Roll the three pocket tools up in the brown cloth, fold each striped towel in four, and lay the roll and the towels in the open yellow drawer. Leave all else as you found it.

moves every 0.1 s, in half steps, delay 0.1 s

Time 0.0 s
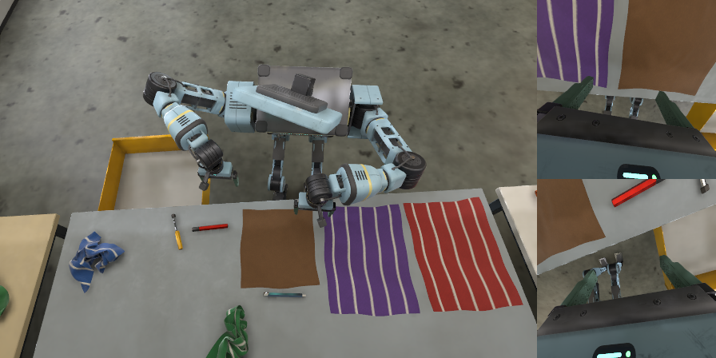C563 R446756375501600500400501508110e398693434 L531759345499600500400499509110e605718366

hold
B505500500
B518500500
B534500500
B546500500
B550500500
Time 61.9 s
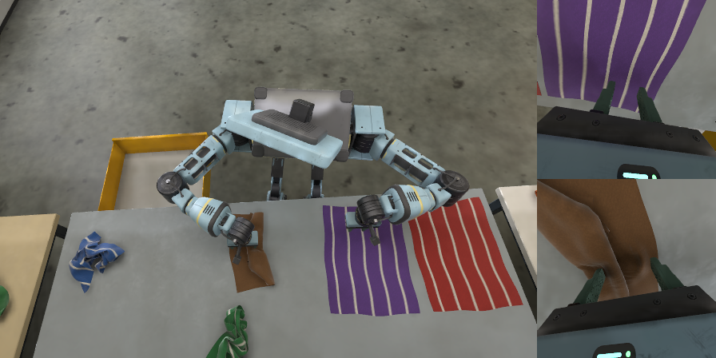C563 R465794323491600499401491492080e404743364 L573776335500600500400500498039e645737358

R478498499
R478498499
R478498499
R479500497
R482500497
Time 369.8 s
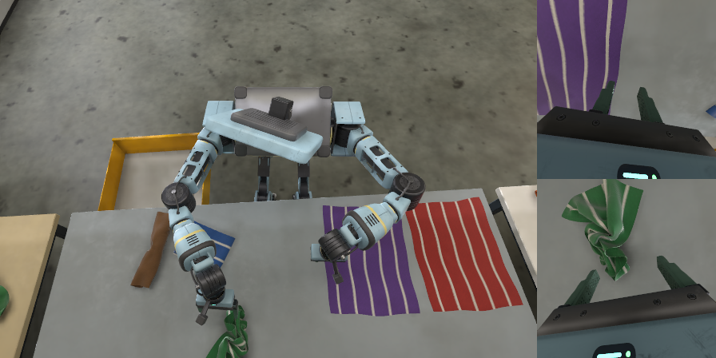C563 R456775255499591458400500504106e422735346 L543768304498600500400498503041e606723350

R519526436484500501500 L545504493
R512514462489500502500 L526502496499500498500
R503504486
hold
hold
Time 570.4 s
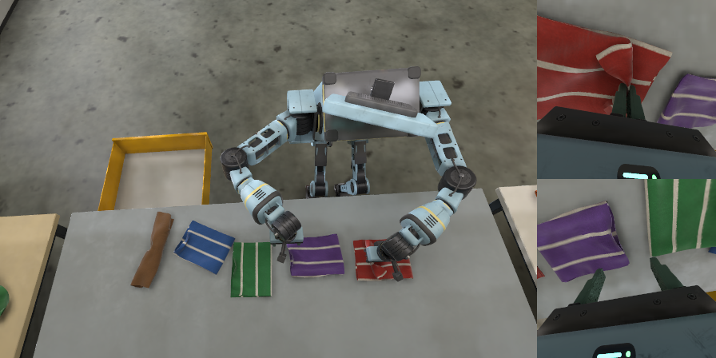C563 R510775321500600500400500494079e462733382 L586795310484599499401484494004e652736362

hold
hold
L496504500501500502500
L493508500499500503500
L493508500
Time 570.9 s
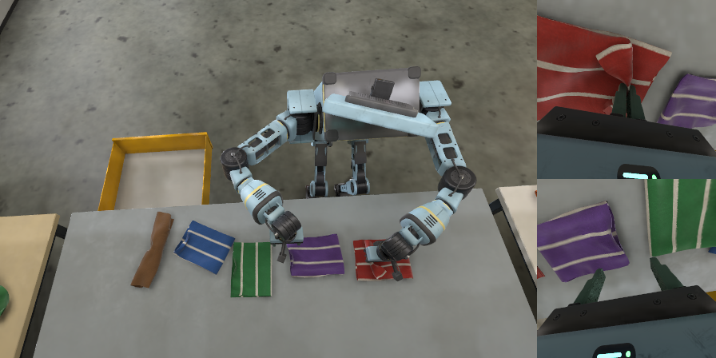C563 R510775321500600500400500494079e462733382 L586795310483599499402483494004e652737362

hold
L497502499
L497500499501500502507
L496500500
L496500500501500502508
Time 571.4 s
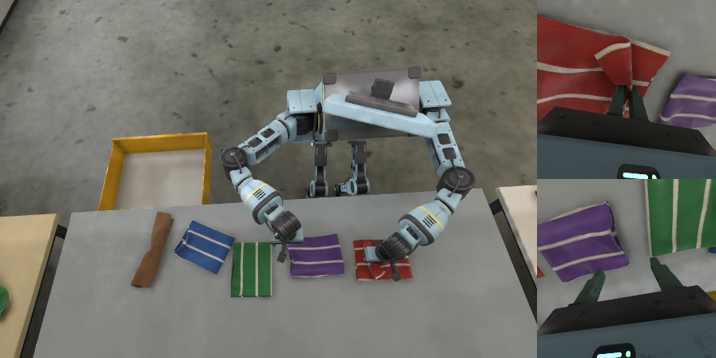C563 R510775321500600500400500494079e462733382 L585796310482598499402482494011e652737362

L496500500
L494500499499500503507
L493500500
L493500500499500503504
L490500499
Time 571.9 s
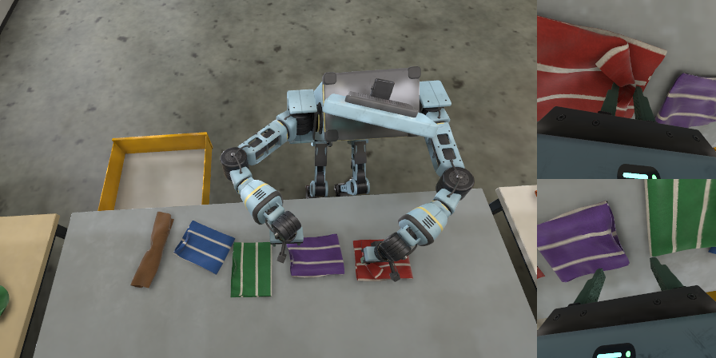C563 R510775321500600500400500494079e462733382 L583796310480598499402480494029e651738362

L488500500499500503500
L486500500500500504500
L483500499500500504497
L477500498499500506500
L476500499499500506500
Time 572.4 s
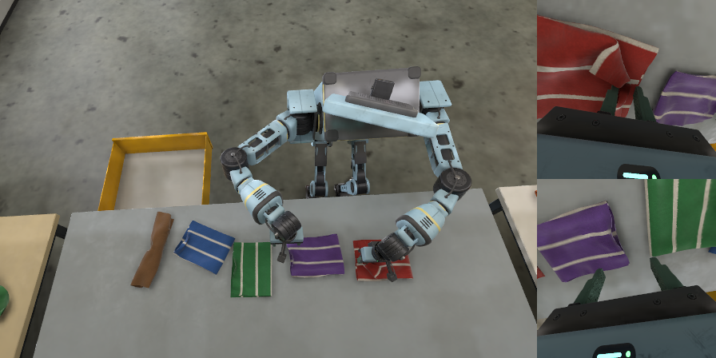C563 R510775321500600500400500494079e462733382 L579796309477597499403477494026e649739362

L476500499499500506500
L477500498499500506500
L480498498
L483494499501500502497
L486484500500500500500
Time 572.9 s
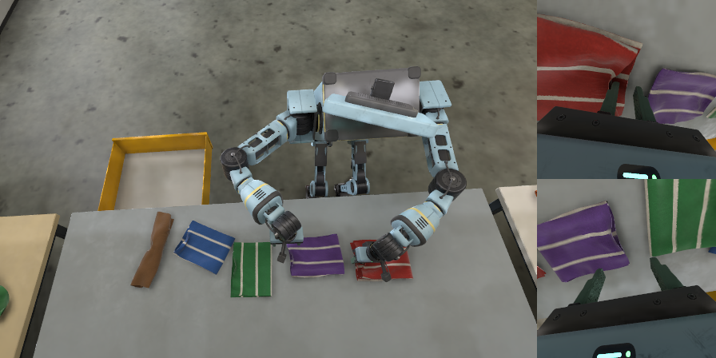C563 R510775321500600500400500494079e462733382 L573795309473596498404473494023e645740362

L488474500501500497504
L496468500500500496500
L501466502500500493512e489470505
L517464508501500490500
L530464514501500490508
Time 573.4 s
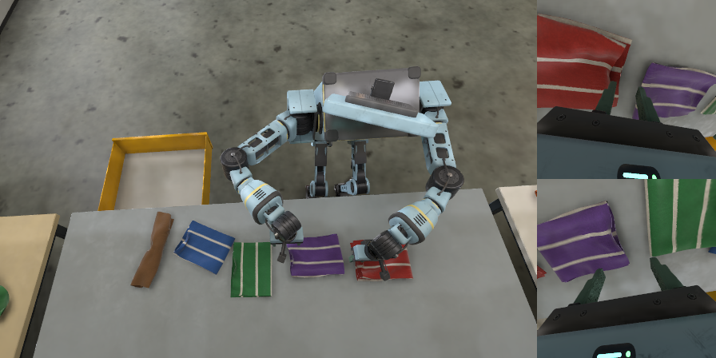C563 R510775321500600500400500494079e462733382 L573787310478598499403478494035e642734362

L544466522501500490500
L552464526501500490508
L556466529501500490500
L553468528501500490509
L546472525501500490500e536470508
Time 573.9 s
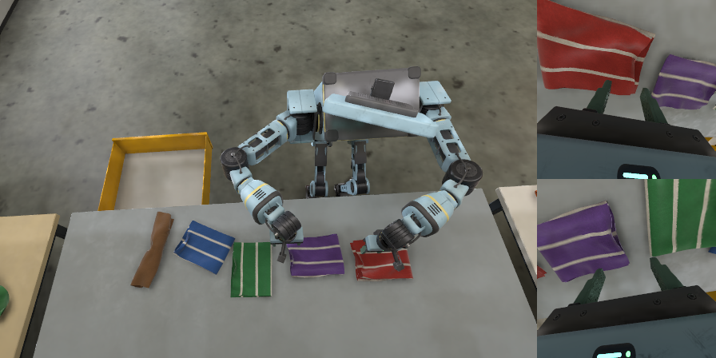C563 R510775321500600500400500494079e462733382 L586778317487599498401487494060e655726363

L539478521502500492500e529476508
L522488512501500494500e515486505
hold
L500500500502500499500
hold
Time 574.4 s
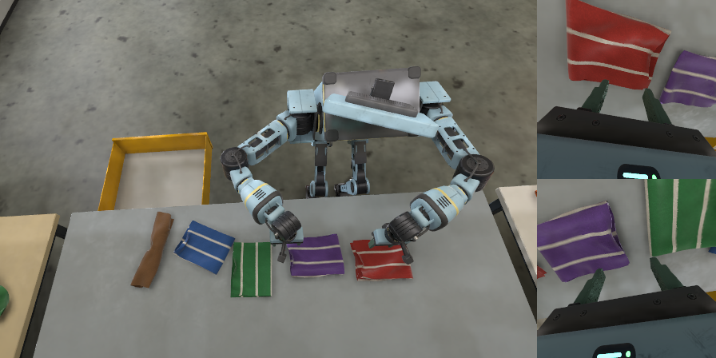C563 R510775321500600500400500494079e462733382 L592775319492600499401492494060e659723365

hold
B499500500
B492501500
B480503500
B465505499
B453507498
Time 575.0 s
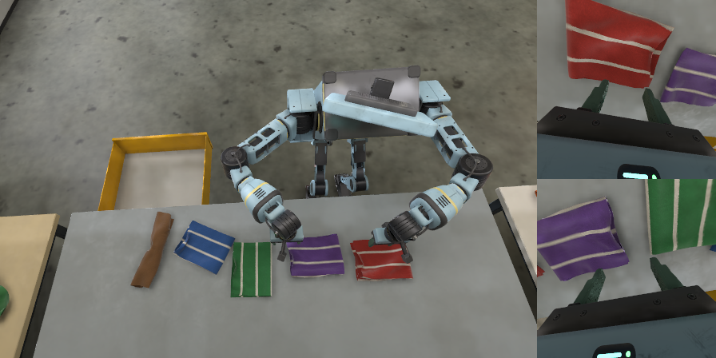C563 R510775326500600500400500494079e462733390 L592775324492600500401492494060e659723373

B444508498
B441509499
B441509499
B445508499
B453507499
